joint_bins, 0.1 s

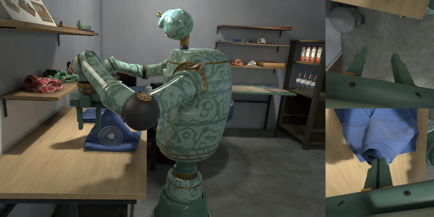R joints 69 60 -60 120 127 -124 10, 401 -272 1055, 1 5 -100, -100 2 -1, 3. L joints 74 61 -56 120 143 -140 17, 394 292 1109, 0 0 -100, -100 4 0, 47. Torso joints 390. Base. Camera 205 1100 1397, -7 -96 -26, -100 6 5

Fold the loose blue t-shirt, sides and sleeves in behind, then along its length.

133 122 125 128 131 128 135 11 130 128 127 127 130 127 128 108 128 128 128 128
